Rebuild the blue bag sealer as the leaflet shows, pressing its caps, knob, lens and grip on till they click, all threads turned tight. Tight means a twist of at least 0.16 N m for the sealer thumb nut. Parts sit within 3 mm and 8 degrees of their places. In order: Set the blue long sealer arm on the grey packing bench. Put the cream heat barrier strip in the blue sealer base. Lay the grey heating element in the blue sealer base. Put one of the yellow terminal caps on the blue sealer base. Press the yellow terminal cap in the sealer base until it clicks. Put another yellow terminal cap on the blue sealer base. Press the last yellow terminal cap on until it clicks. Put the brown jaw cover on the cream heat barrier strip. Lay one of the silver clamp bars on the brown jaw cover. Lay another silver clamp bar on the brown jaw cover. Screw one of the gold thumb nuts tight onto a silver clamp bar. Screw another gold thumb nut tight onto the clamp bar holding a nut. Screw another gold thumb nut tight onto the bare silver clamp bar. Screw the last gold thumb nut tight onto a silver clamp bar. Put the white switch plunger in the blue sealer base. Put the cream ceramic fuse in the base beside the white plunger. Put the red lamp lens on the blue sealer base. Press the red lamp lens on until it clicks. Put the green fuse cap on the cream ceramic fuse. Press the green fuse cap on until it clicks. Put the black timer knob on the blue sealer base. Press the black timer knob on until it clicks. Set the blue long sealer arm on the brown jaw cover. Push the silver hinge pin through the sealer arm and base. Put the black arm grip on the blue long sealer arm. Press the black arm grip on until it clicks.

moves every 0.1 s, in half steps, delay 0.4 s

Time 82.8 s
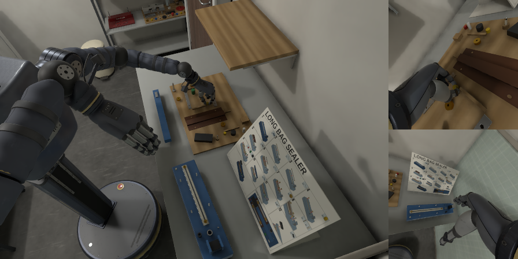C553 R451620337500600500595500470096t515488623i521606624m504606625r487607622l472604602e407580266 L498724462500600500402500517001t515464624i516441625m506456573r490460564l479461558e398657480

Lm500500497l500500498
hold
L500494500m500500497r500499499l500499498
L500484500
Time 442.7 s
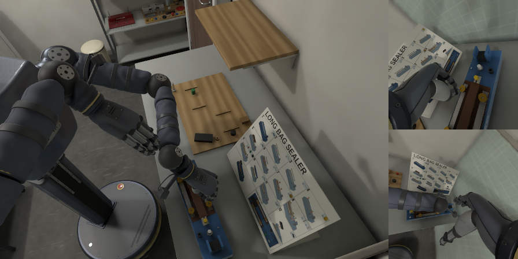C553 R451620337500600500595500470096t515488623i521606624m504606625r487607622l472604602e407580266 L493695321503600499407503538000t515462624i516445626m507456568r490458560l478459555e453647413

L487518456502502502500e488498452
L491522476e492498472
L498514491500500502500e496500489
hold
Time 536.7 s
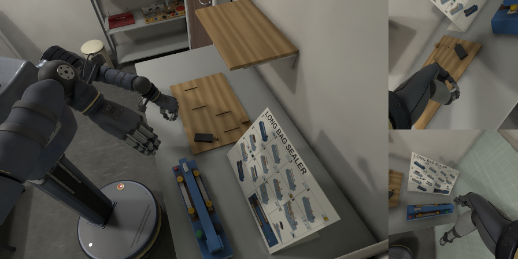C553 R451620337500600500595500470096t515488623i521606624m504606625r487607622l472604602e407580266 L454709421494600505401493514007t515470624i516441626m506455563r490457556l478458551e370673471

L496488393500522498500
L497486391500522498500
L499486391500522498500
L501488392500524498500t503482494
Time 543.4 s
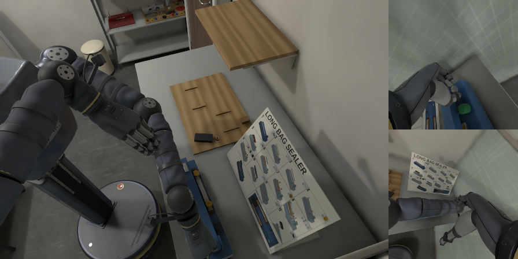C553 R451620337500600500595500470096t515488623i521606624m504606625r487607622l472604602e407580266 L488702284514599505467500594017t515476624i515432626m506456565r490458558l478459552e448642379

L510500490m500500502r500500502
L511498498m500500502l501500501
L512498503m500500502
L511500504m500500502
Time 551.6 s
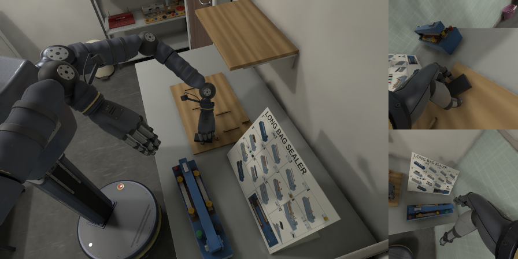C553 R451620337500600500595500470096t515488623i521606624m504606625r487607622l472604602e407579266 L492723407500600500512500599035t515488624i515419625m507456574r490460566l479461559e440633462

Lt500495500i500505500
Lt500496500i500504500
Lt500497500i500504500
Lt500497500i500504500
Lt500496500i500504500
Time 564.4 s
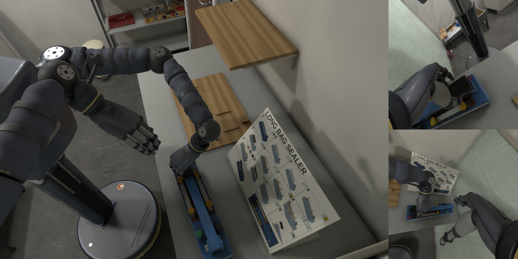C553 R451620337500600500595500470096t515488623i521606624m504606625r487607622l472604602e407580266 L473695355500600500594500534031t515485625i515422625m506457574r490460566l478461560e458625422

L500478500
hold
L500496500
hold
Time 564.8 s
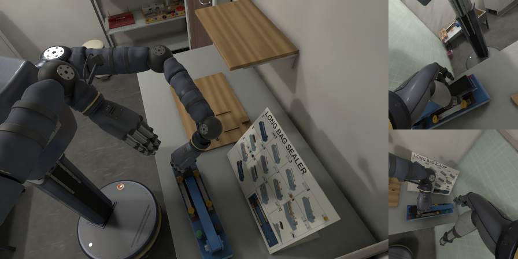C553 R451620337500600500595500470096t515488623i521606624m504606625r487607622l472604602e407580266 L474692355500600500594500534030t515484625i515422625m506457574r490460566l478461560e459623423

hold
hold
hold
L498498502
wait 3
L498508500
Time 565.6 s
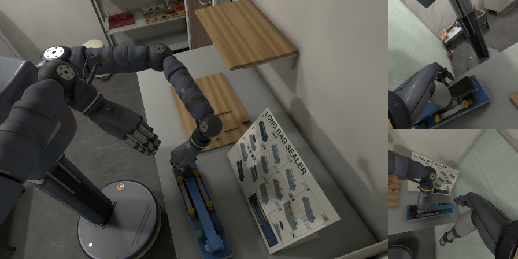C553 R451620337500600500595500470096t515488623i521606624m504606625r487607622l472604602e407580266 L474690355500600500594500534031t515485625i515422625m506457574r490460566l478461560e459622423

L496516499
L496520499
L500518500
L502516500
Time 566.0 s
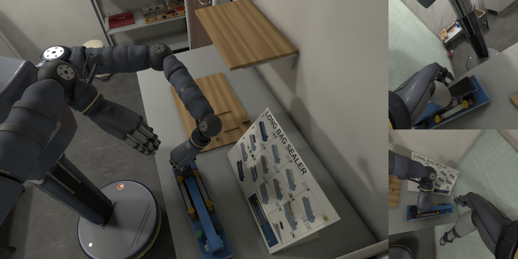C553 R451620337500600500595500470096t515488623i521606624m504606625r487607622l472604602e407580266 L474690355500600500594500534031t515485625i515422625m506457574r490460566l478461560e459622423

L502514500
L503508503
L507502504
L507500504
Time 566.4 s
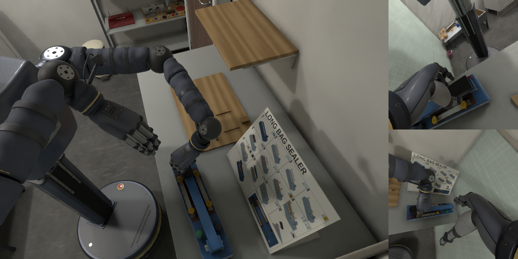C553 R451620337500600500595500470096t515488623i521606624m504606625r487607622l472604602e407580266 L474694355500600500594500534031t515485625i515422625m506457574r490460566l478461560e458625423

L506500501e500494498
Le500492498
hold
L496498499i501501500
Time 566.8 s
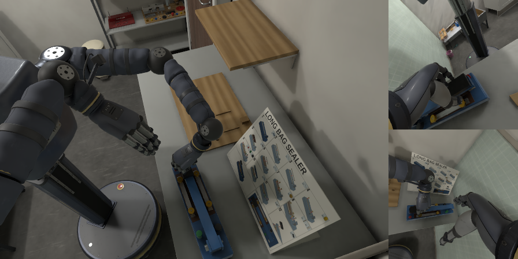C553 R451620337500600500595500470096t515488623i521606624m504606625r487607622l472604602e407580266 L475695356500600500594500534031t515485625i515422625m506457574r490460566l478461560e458625422

L492496498
L492486498
L494476499
L498474500
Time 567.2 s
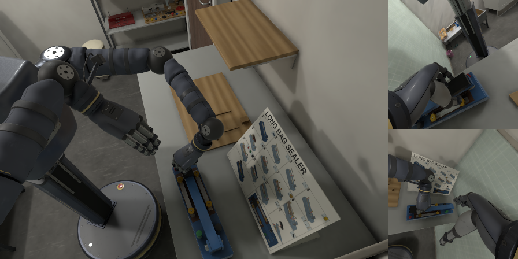C553 R451620337500600500595500470096t515488623i521606624m504606625r487607622l472604602e407580266 L475695355500600500594500534031t515485625i515421625m506457574r490460566l478461560e459624422

L500480498
L500490500
L498496500
hold
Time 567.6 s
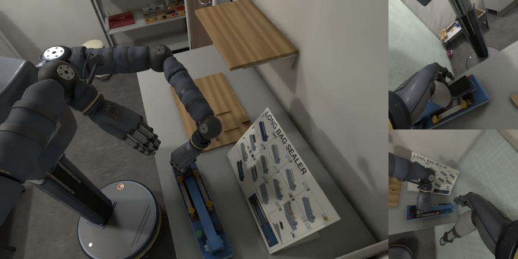C553 R451620337500600500595500470096t515488623i521606624m504606625r487607622l472604602e407580266 L474691355500600500594500534031t515485625i515422625m506457574r490460566l478461560e459623423

hold
L500492500
L500482500
L500468500
L500458500
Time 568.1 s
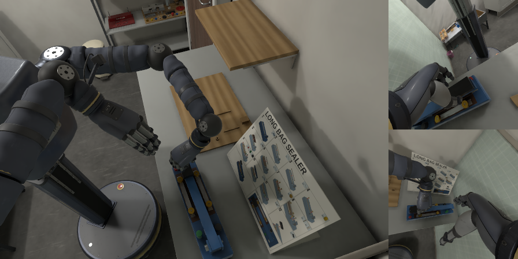C553 R451620337500600500595500470096t515488623i521606624m504606625r487607622l472604602e407580266 L474690355500600500594500534031t515485625i515422625m506457574r490460566l478461560e459622424

L500446500e501468504
L500440500e501466506
L500446500e499474506
L498460500e500480502
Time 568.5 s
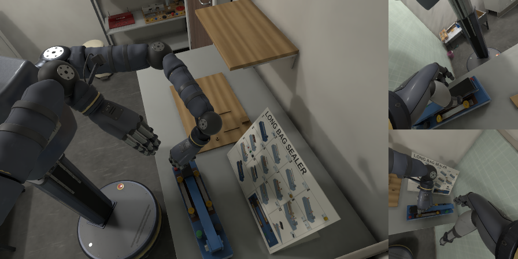C553 R451620337500600500595500470096t515488623i521606624m504606625r487607622l472604602e407580266 L474685355500600500594500534031t515485625i515422625m506457574r490460566l478461560e459619425

L500476500
hold
L500500500
hold
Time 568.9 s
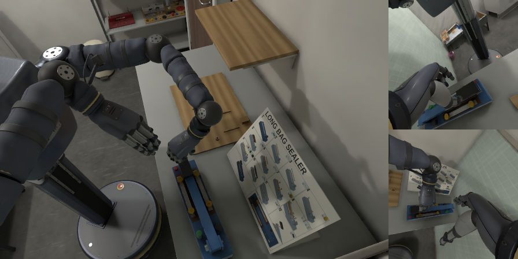C553 R451620337500600500595500470096t515488623i521606624m504606625r487607622l472604602e407580266 L474674355500600500594500534031t515485625i515422625m506457574r490460566l478461560e459613426

hold
hold
hold
hold
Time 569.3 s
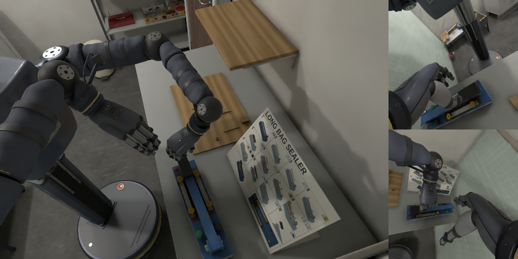C553 R451620337500600500595500470096t515488623i521606624m504606625r487607622l472604602e407580266 L474672355500600500594500534031t515485625i515422625m506457574r490460566l478461560e459613426

hold
hold
hold
hold
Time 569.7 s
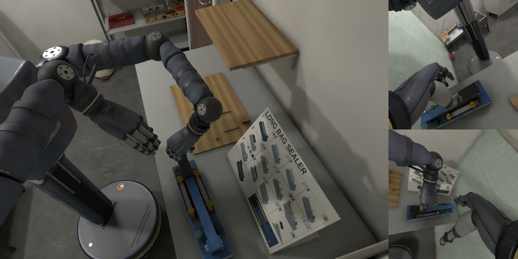C553 R451620337500600500595500470096t515488623i521606624m504606625r487607622l472604602e407580266 L474672355500600500594500534031t515485625i515422625m506457574r490460566l478461560e459613426

hold
hold
hold
hold
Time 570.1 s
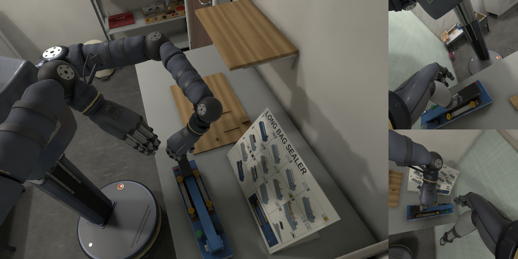C553 R451620337500600500595500470096t515488623i521606624m504606625r487607622l472604602e407580266 L474672355500600500594500534031t515485625i515422625m506457574r490460566l478461560e459613426

done
